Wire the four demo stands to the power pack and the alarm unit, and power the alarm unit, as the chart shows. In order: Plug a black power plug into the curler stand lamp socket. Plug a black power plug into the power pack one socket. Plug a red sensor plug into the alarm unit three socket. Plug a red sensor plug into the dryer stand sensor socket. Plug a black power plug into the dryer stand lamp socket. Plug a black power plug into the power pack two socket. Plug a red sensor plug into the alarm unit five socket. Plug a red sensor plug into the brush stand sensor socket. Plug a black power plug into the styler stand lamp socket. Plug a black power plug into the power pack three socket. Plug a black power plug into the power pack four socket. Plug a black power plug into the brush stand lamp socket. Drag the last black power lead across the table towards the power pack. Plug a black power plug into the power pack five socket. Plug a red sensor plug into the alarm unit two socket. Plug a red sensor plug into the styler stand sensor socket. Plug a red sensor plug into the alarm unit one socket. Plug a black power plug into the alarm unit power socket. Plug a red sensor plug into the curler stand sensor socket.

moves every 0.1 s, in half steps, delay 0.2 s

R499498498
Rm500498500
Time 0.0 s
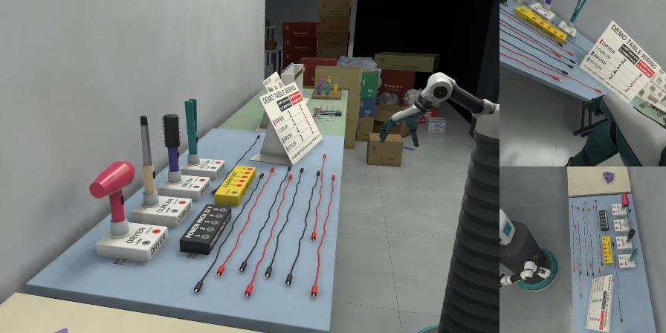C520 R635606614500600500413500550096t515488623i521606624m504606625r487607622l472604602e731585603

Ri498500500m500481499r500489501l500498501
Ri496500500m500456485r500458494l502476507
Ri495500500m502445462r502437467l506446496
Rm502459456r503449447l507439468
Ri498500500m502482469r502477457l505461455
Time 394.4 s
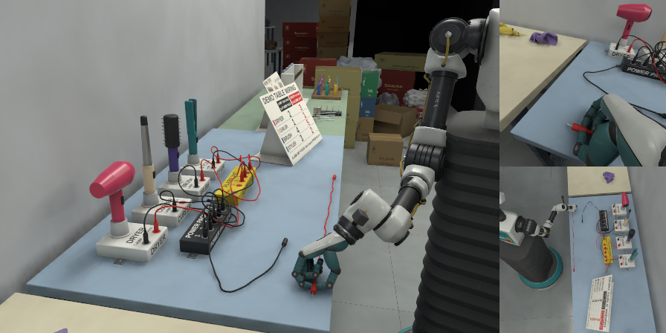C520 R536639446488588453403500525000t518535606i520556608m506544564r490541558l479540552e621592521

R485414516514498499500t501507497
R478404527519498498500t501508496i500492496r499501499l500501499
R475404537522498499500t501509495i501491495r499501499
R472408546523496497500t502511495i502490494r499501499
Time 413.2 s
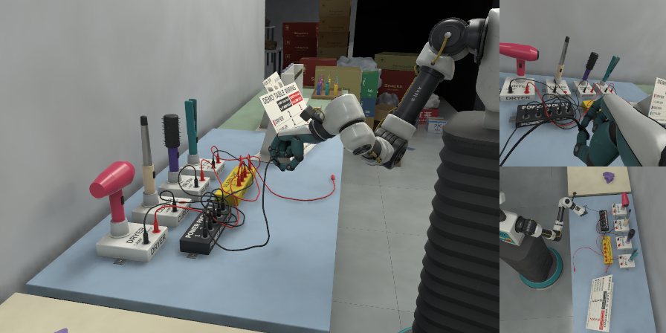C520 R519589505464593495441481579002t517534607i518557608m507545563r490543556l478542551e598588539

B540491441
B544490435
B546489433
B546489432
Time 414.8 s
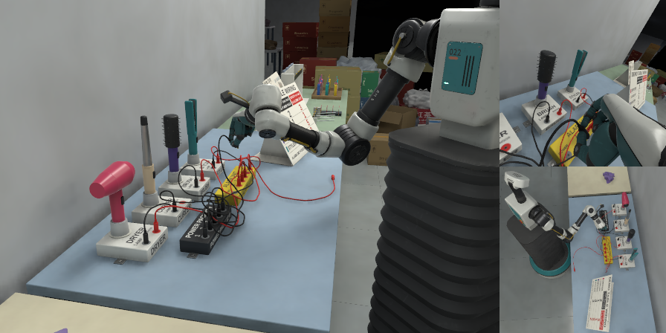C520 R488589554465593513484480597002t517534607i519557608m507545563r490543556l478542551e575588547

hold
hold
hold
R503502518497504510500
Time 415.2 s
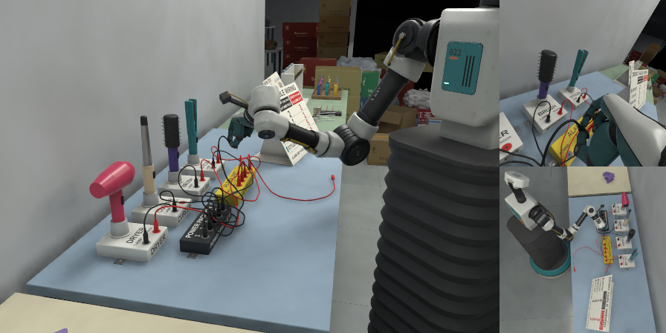C520 R487590554466593513484480597002t517534607i519557608m507545563r490543556l478542551e575588547

R502512536496510518500
R504530535494514525500
R504546522492514529500
R506554511493514530500
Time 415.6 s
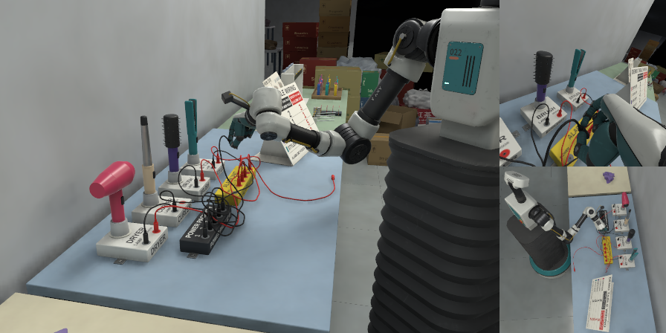C520 R487591557460591513488481597002t517534607i519557608m507545563r490543556l478542551e577588552

R506554505493516530500
R507552502493516530500
R505554504493516530500
R505556504491516532500
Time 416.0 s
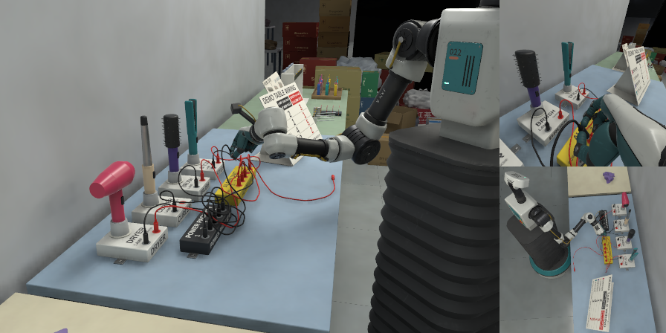C520 R487603561442580514505486599002t517534607i519557608m507545563r490543556l478542551e588591555

R503558500491516532500
R504560499493514530500
R503558498494512525500
R504544499496508515500
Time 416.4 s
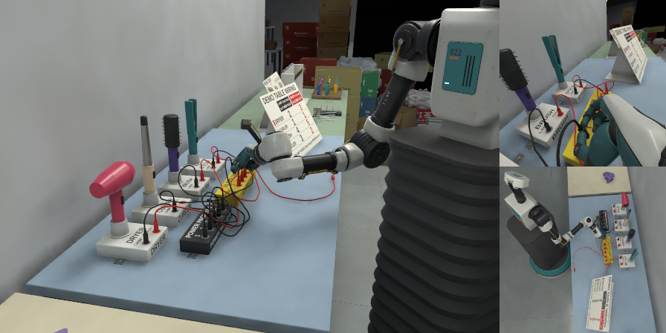C520 R487615562427566518518494598002t517534607i519557608m507545563r490543556l478542551e593593553

R502530499
R502514499
hold
R502498499
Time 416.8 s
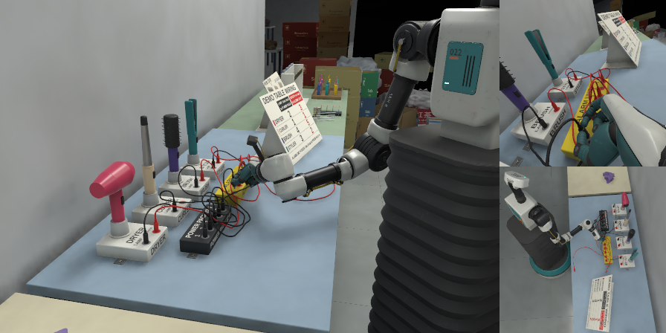C520 R488624562422559520523498597002t517534607i519557608m507545563r490543556l478542551e594594551

hold
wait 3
R499496498
hold
hold
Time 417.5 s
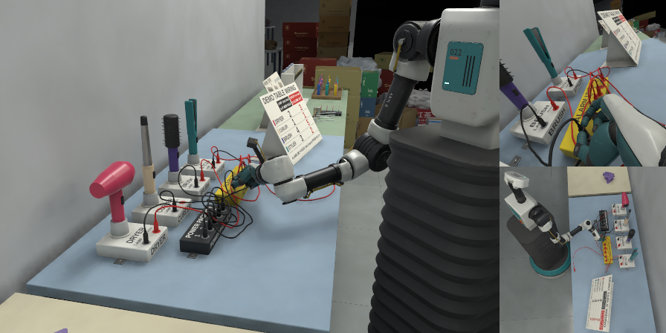C520 R488625562422559520523498597002t517534607i519557608m507545563r490543556l478542551e594594550

Rt502507497
hold
hold
hold
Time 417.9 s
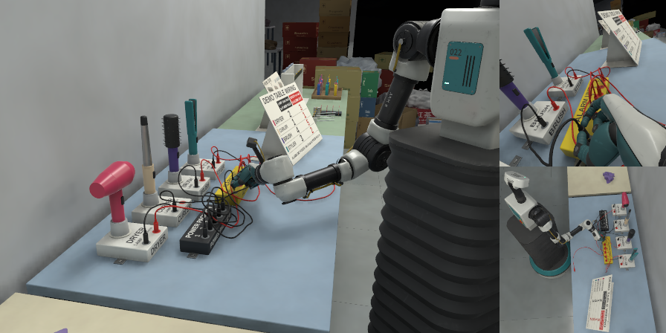C520 R487625562422559520523498597002t517534607i519557608m507545563r490543556l478542551e594594550

R499498498
R496502501
R496506501i501492495
R497508500
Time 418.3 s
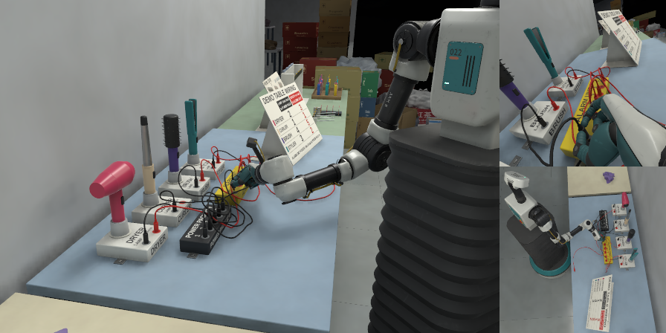C520 R487625562422559520523498597002t518534607i519556608m507545563r490543556l478542551e594594550

R499508498
R502508499
R502508499t501508497i501491495
R503508498t501510496i502490494
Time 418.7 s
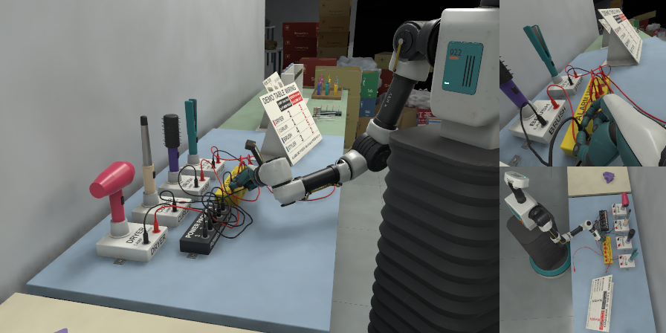C520 R486626562422559520523498597002t519534607i519556608m507545563r490543556l478542551e593594550

Rt500512495i502489493
Rt500513493i502487491
R503500500t499514492i499486490
Rt501516492i500485489
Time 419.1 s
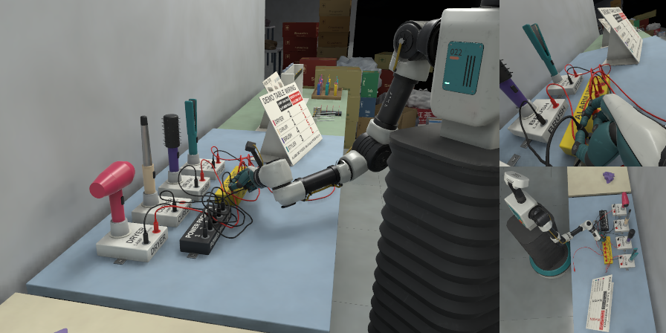C520 R486627562422559520523498597001t520534607i522556608m507545563r490543556l478542551e593594550

Rt501516492
Rt501514493i502486491
Rt501516491i504485489
Rt501517490i504483488
